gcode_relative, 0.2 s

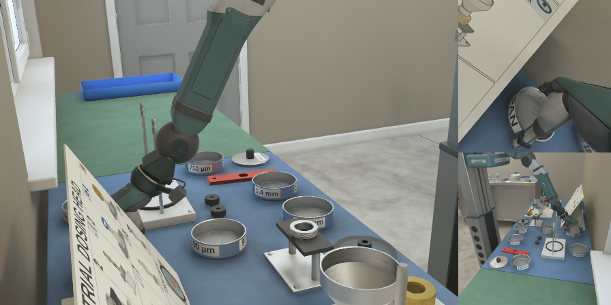R 691 2 20, 7 0 -100, 100 -2 7, 96, tips 15 -8 124, 21 108 122, 4 107 125. Base. Camera 649 832 494, -19 -92 -33, -97 22 -4

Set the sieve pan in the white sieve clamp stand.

G91 G1 X0.3 Y-0.8 Z9.8 A0.0 B0.0 C0.0 S85.0
